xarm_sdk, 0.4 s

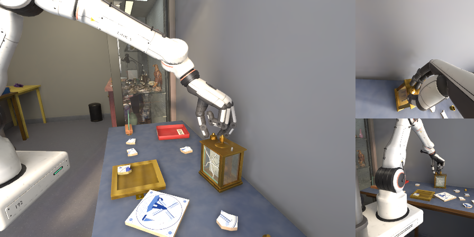R 728 164 159, 0 0 -100, 98 -22 0, 26, tips 21 43 177, 33 90 179, 9 90 178, -14 57 94, -31 56 84. Base. Camera 627 -439 398, -4 95 -30, 100 4 -1
arm.set_servo_cartesian([728.0, 163.9, 159.3, -179.9, -0.2, 77.3])
arm.set_gripper_position(162)
arm.move_thumb(20.9, 42.7, 176.8)
arm.move_index(33.2, 89.6, 178.6)
arm.move_middle(8.7, 90.3, 178.0)
arm.move_ring(-13.9, 57.2, 93.8)
arm.move_little(-30.6, 55.5, 84.3)
base.move(0.0, 0.0, 0.0)

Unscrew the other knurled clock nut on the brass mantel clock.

arm.set_servo_cartesian([726.3, 164.6, 157.8, -179.7, 0.0, 77.0])
arm.set_gripper_position(163)
arm.move_thumb(21.1, 42.3, 176.8)
arm.move_index(33.2, 89.5, 178.6)
arm.move_middle(8.7, 91.1, 177.9)
arm.move_ring(-14.0, 57.3, 93.4)
arm.move_little(-30.4, 55.5, 84.4)
